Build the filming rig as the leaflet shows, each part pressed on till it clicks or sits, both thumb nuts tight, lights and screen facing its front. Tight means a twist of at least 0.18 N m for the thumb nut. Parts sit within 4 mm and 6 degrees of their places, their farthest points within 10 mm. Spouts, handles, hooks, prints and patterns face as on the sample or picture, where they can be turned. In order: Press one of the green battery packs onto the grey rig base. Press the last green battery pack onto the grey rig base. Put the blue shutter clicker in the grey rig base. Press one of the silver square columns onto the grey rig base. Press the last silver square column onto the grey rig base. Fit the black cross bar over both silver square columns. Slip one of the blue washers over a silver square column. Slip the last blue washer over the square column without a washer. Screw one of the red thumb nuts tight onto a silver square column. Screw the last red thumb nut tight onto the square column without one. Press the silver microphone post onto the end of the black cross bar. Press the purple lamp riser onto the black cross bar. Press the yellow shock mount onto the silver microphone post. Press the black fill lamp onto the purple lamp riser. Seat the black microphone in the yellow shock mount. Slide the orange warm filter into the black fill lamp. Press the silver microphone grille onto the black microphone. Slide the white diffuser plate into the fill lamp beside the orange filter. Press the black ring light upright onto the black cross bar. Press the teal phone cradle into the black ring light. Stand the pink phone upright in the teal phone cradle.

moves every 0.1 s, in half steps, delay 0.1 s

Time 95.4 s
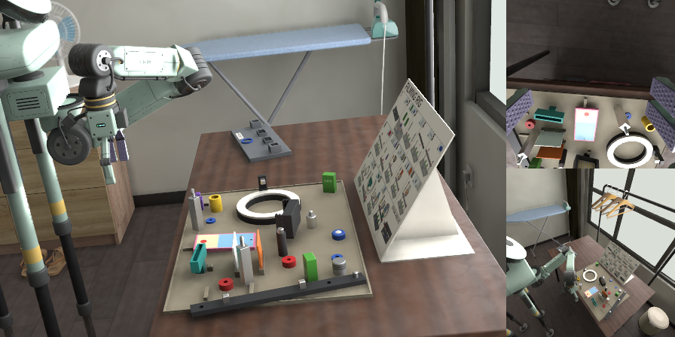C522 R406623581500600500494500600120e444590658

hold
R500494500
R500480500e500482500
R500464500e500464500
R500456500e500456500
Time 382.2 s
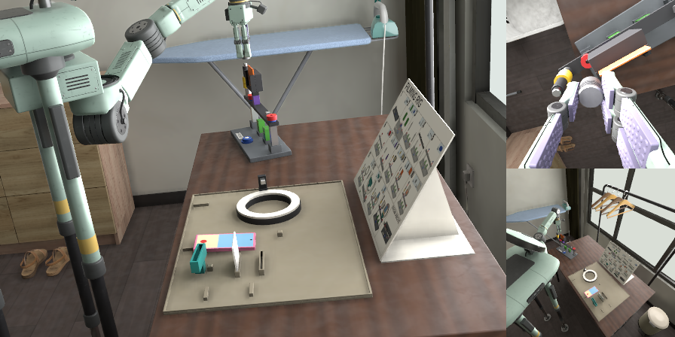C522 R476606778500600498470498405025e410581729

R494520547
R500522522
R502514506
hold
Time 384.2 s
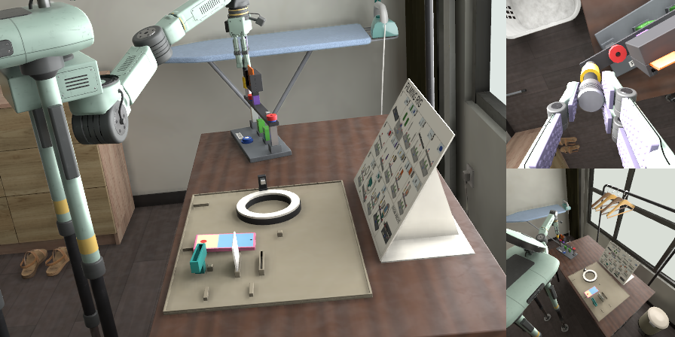C522 R475618789501600501471501404025e412586730

R503514501498500501500
R502502499500500500512
R502500499
hold
hold
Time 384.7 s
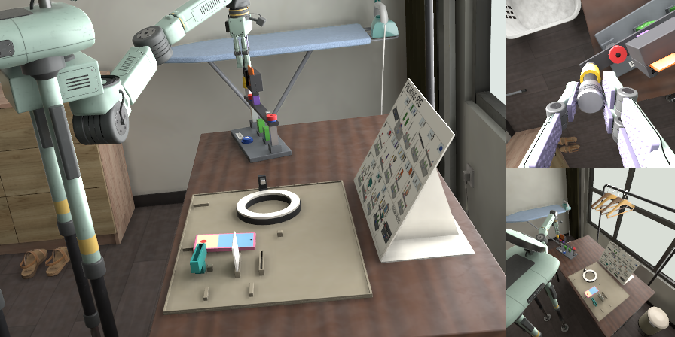C522 R475618788501600501471501404030e412586730

R500496500
R500484500
R500468500
R500462500
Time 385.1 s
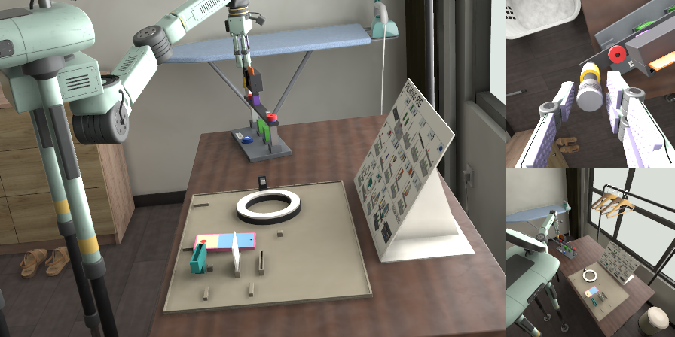C522 R475616788501600500471501404037e412585730

R500466500
R500480500
R500494500
hold
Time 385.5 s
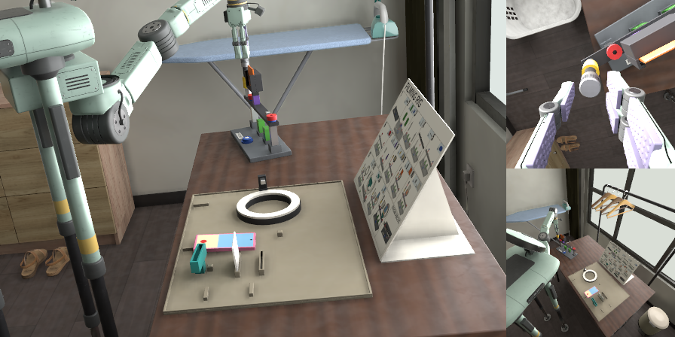C522 R475609788501600500471501404037e417582727

R500500500500500500463
hold
hold
hold
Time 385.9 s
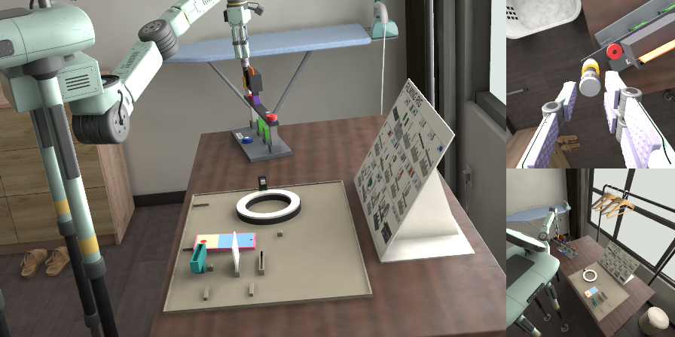C522 R475609789501600501471501404029e417582727

hold
hold
hold
hold
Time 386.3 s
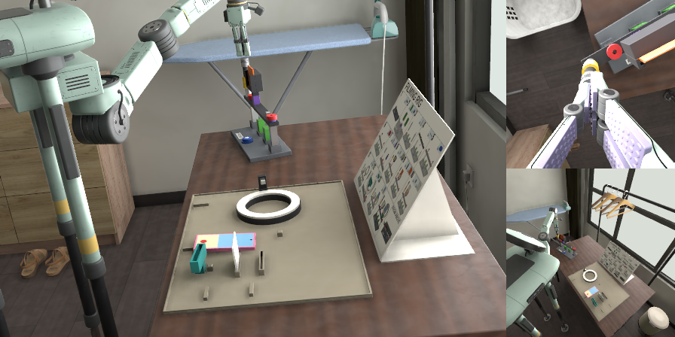C522 R475609789501600501471501404000e417582727

hold
R500510500
R500518500
R499524503
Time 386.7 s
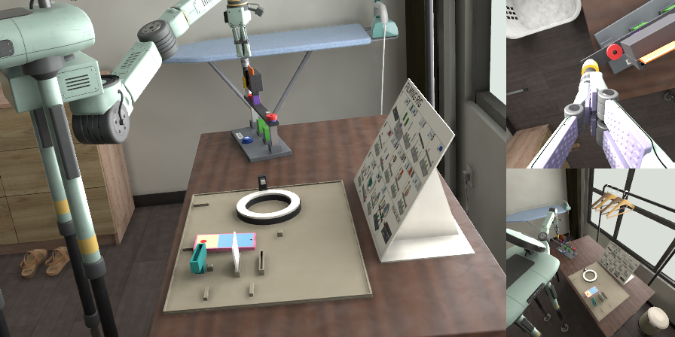C522 R475611788501600501471501404000e417582727

R501524502
R501536502
R501544504
R502546506
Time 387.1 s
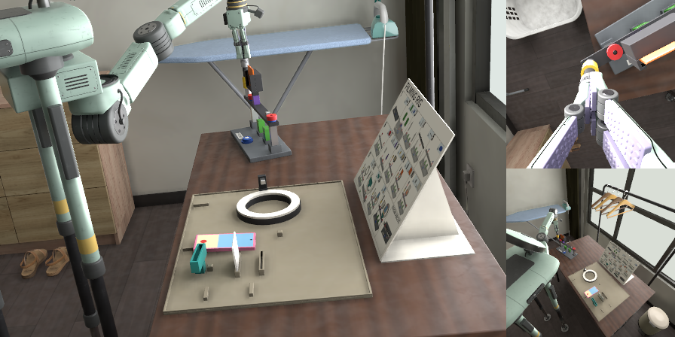C522 R475611788502600502471502404000e414583729

hold
hold
R503520507
R502496506
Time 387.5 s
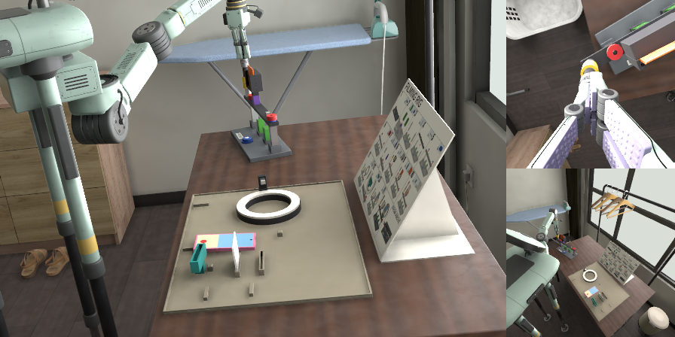C522 R475611788502600502471502404000e413583729

R503480503
R500466494500500500540
R499466468500500500540
R498474445500498500540
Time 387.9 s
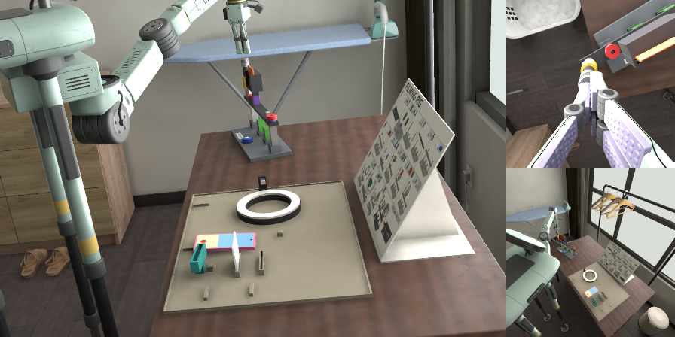C522 R475606787501600500471500404000e419581726

R495486420500496500540
R495492397500496500540
R495498391500498500540
R493504387498498501540
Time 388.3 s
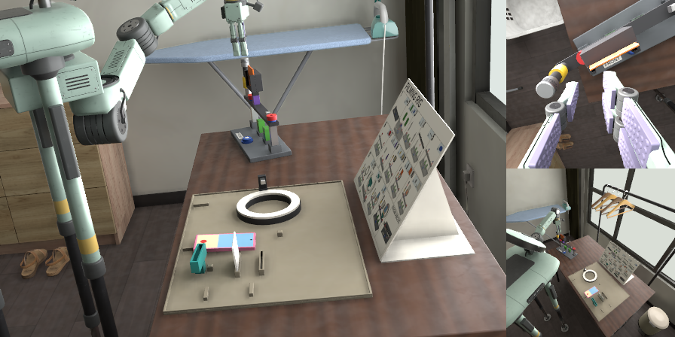C522 R474604768501600502473502404032e402579730

R494508389496496501540e460510509
R494510389496496501540
R495510391497496499500
R496510388497496499500
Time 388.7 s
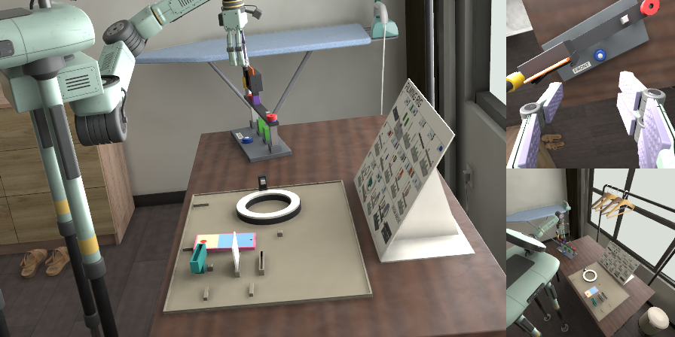C522 R473605744501600502475502403068e391580732

R494512389498496501500
R495514391496496501500
R495516391496496501500
R497514392
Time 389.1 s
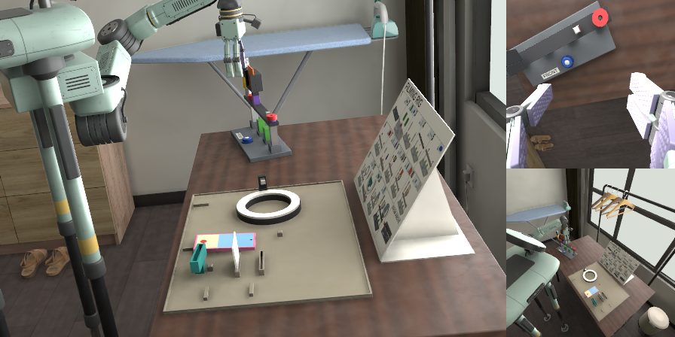C522 R472608720501600501479501402086e388579732

R496516388498498501500
R495516391498496501500
R495516391498496501500
R496518388497496499500
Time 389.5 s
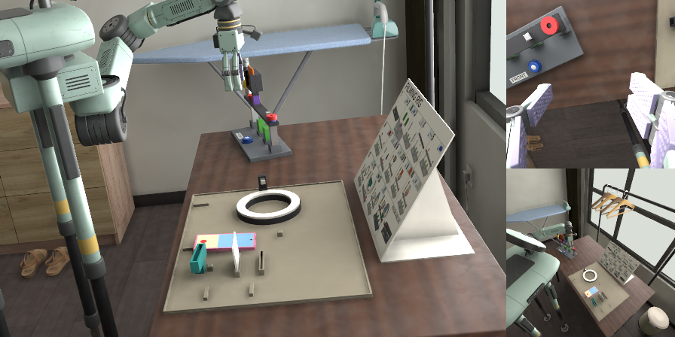C522 R471611697500600501481501402086e390576730

R498518387497496499500
R497518392498496501500e557504493
R495520391e571514494
R496520394498498501500e577516490
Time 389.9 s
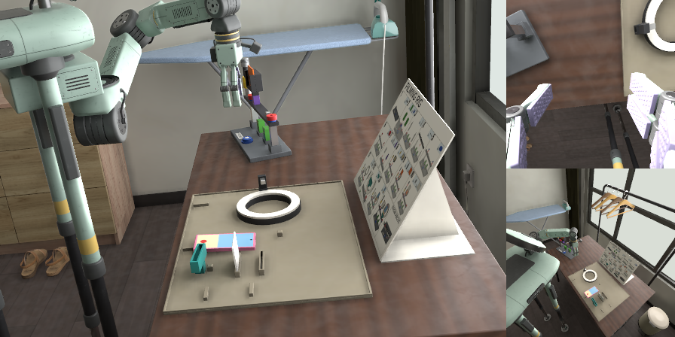C522 R470616672500600501484501401086e399573728

R495518393497496499500e580508480
R495520391497496499500e591514474
R496522394498496501500e590508466
R497524392e596512455
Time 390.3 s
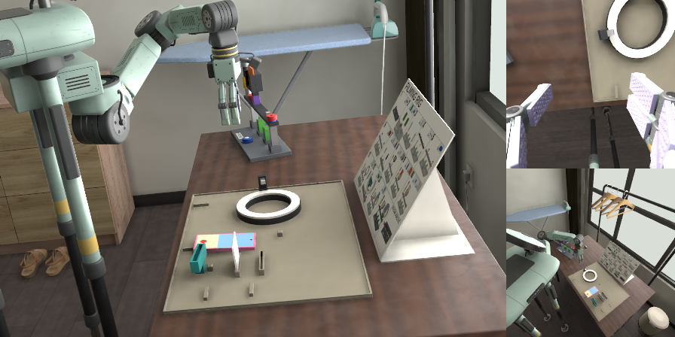C522 R469620649501600501486501401086e417575724

R495522393498498501500e591510448
R493522393498496501500e595518440
R495524393e587508430
R497524396499496498500e581510426
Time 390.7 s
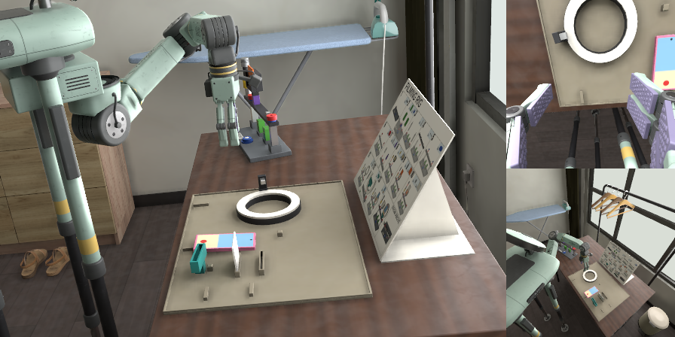C522 R468625625500600501489501401086e439577712

R496524394e580516418
R495526391497498499500e569508412
R495528393498496501500e563514407
R496528394e562526404
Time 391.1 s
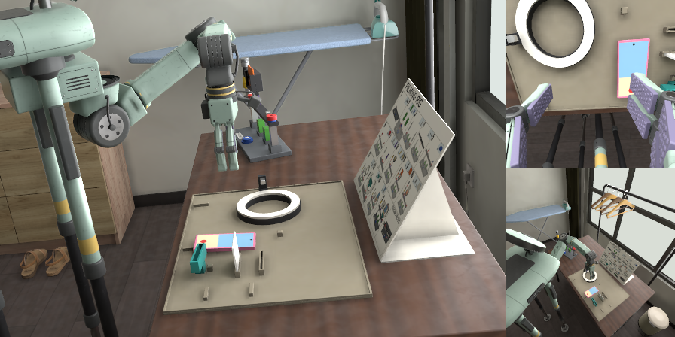C522 R467631601500600501491501400086e456579693

R497530396497498499500e549520404
R497530396497496499500e536508405
R495532397
R496536401497498499500
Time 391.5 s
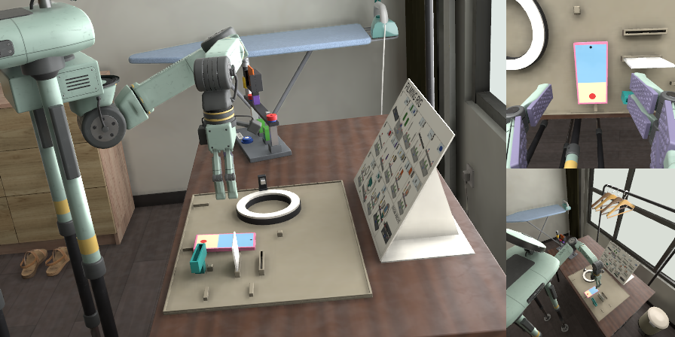C522 R465637578500600501494501400086e467582670

R498540405497496499500
R499542415
R499538442
R501532468
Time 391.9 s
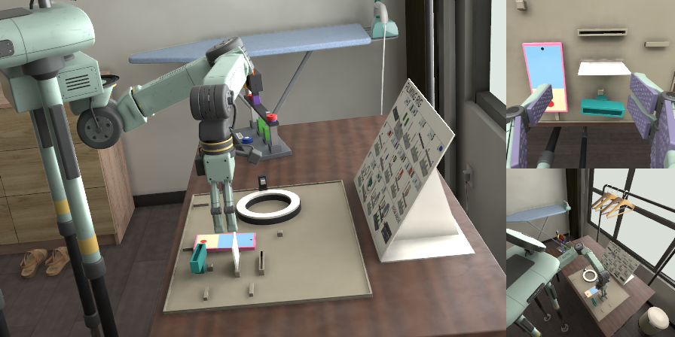C522 R464647558500600501496501400086e471585650

R504518488
R503506497
hold
hold
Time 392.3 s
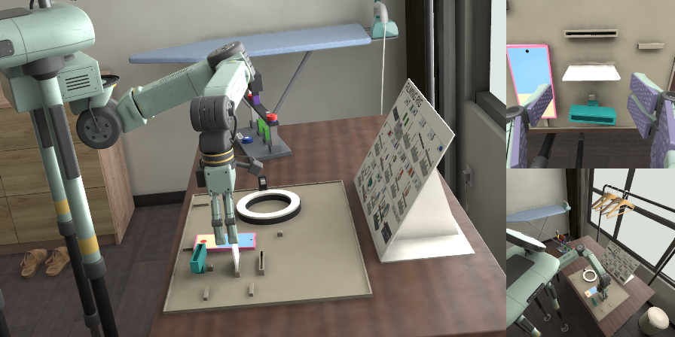C522 R464650556500600500496500400086e471587646

R502512499499496498500
R502526499500496494500
R502534499
R500530500499498498500
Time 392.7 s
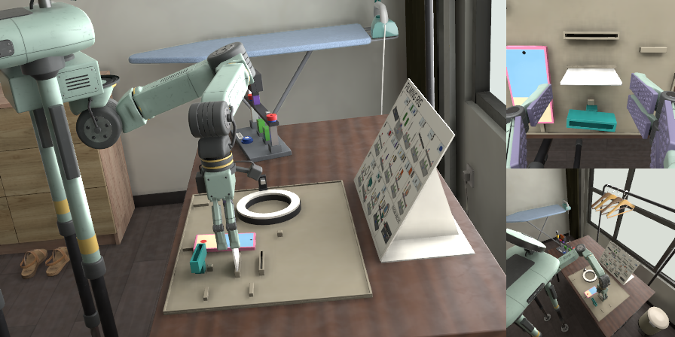C522 R465654556503600500498500400086e472587645

R500518500
hold
R500500500
R500500500500500500476
hold
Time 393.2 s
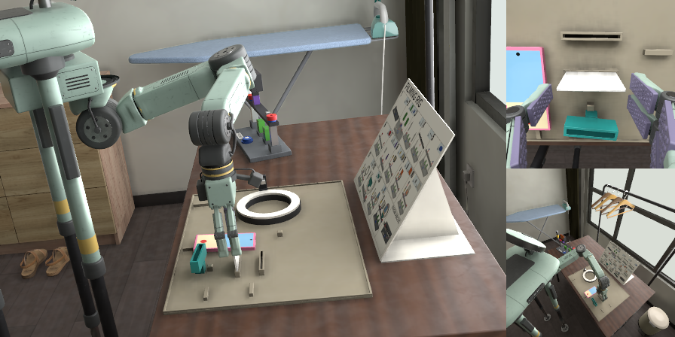C522 R465657555503600500499500400086e472589645

hold
hold
hold
hold
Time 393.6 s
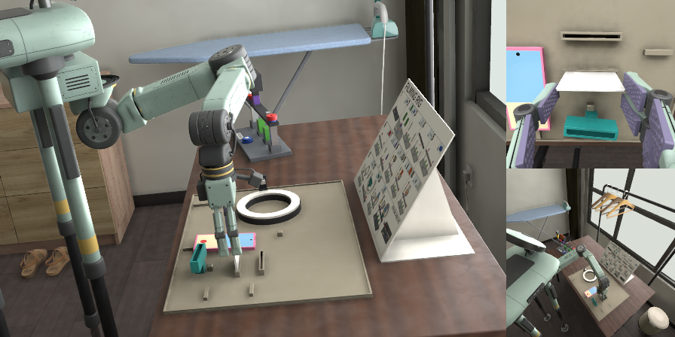C522 R465657555503600500499500400072e472589645

hold
hold
hold
hold
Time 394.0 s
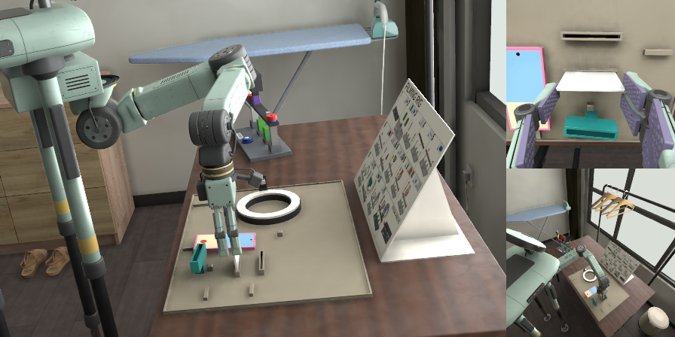C522 R465657555503600500499500400071e472589645

R500484500
R499466503
R501446519
R503434542e492476541
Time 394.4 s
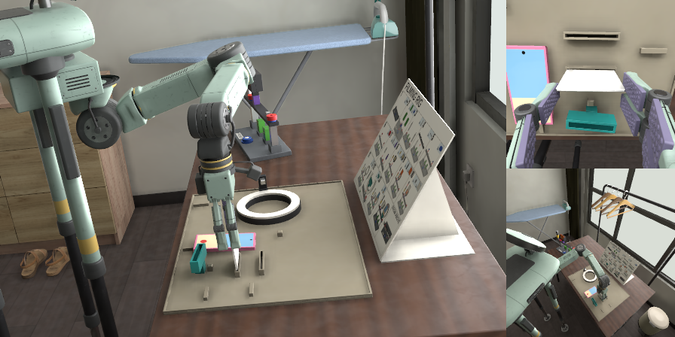C522 R465652556503600500498500400071e472587646

R505432564501498502500
R505440581
R505450590501498502500
R505454597501496502500
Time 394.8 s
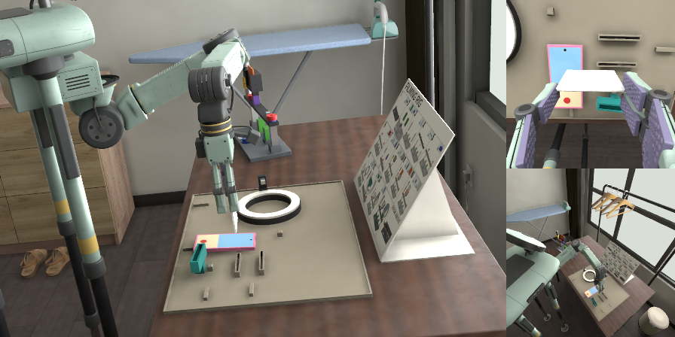C522 R466637571503600499500499400071e469582659

R507460596503496501500
R507464598503496501500
R506466600e464504591
R504466601503496501500e461510588
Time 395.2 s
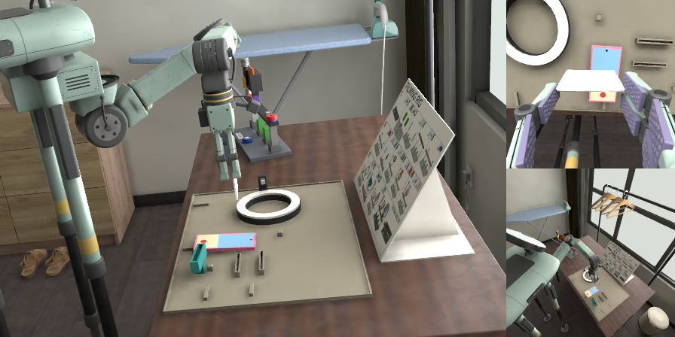C522 R467629593503600499503499400071e462578680

R505468603
R507470602501496502500
R507472602501496502500
R507474602
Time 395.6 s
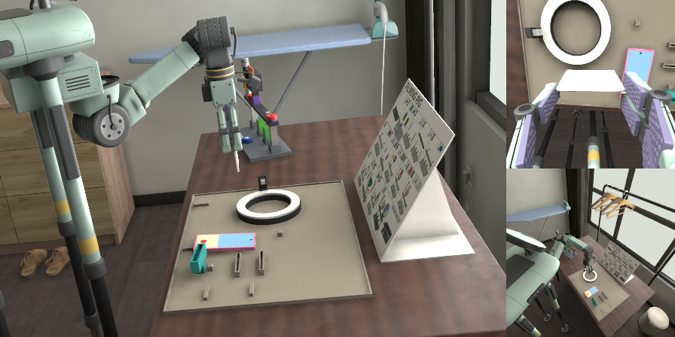C522 R468621615502600499505499400071e452581700

R507474602503498501500
R508474604503496501500e423496568
R507476607501496502500e415490563
R505476603500496500500e410484551
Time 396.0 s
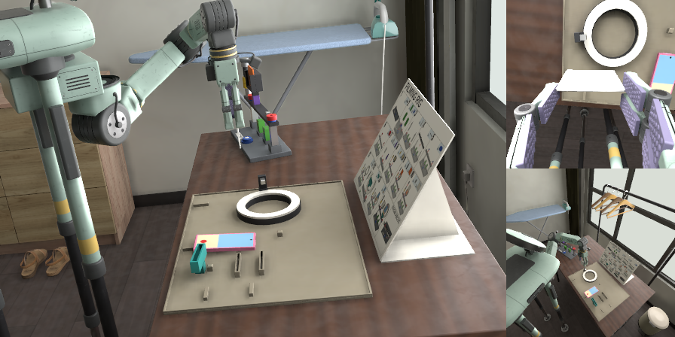C522 R469616638502600500508499400071e437583716

R509478602502496499500e418492544
R508478604503496501500e418492538
R507478602501496502500e421488528
R507478602e421484522
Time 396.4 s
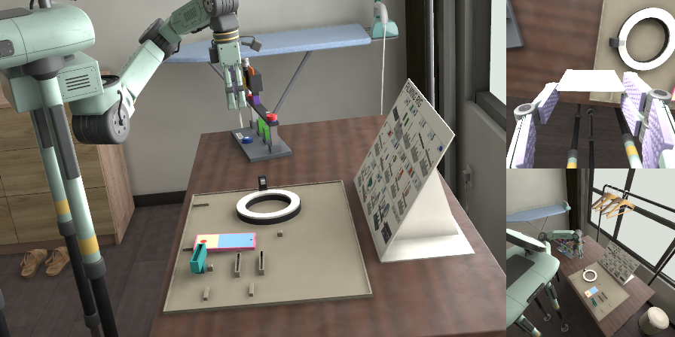C522 R471611661501600500510499401071e419581726

R506480605502496499500e427484515
R507480602502496499500e446498514
R508480604503496501500e448494509
R507482602e451484501
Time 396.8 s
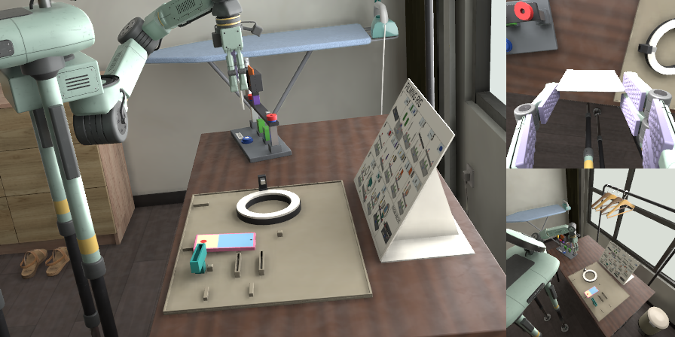C522 R472606684501600499513499401071e403579730

R506482605502496499500e460494502
R507482602e476504505
R507486602500496500500e478492500
R508486604e478480493
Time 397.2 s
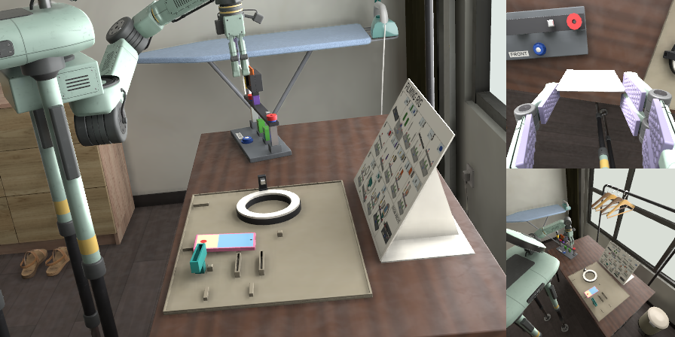C522 R473602706501600499515499401071e395578731

R508484604502496499500
R508484606502496499500
R508486606503496501500
R508488606503496501500
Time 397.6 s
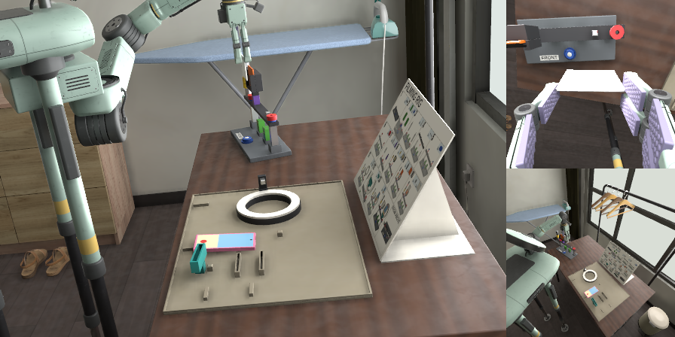C522 R475599730501600499518499402071e392576730

R508490604
R510494603502496499500
R509498591
R507502574
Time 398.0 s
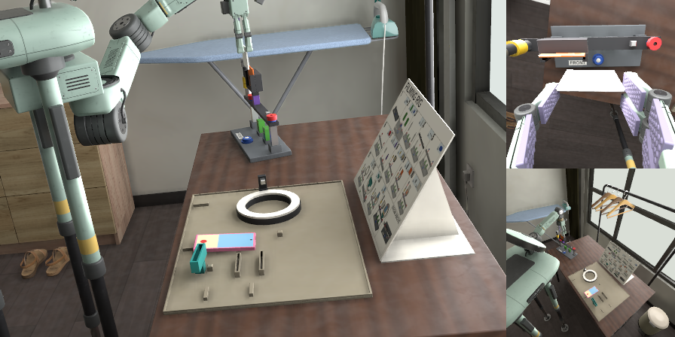C522 R476597753500600499521499402071e398576730

R505510547503498501500
R504516522
R505514507502500499500
hold
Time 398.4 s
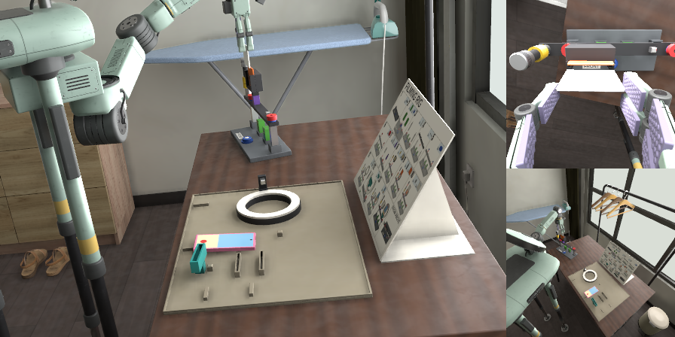C522 R476599762500600500522500402071e402577729

hold
hold
hold
R501508497500498500500
R501518497
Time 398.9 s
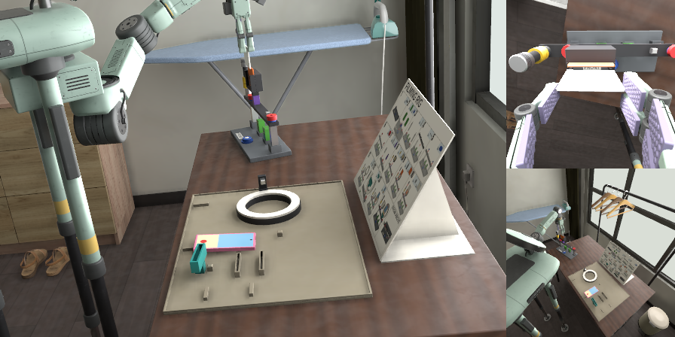C522 R477599762500600500522500402071e402577729

R500522500
R498520501
R500518500
R500516500
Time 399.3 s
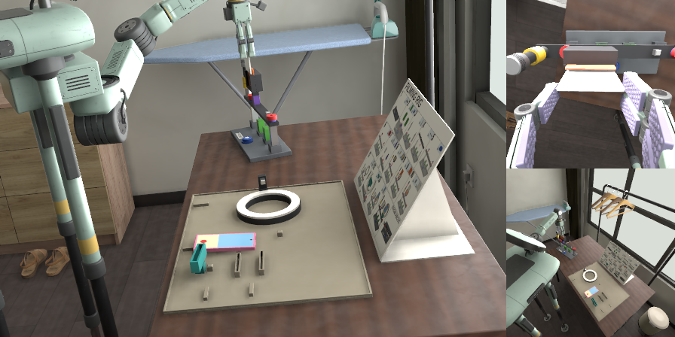C522 R476604762500600500523500403071e400579731

R500510500
hold
hold
R500508500
R500520500
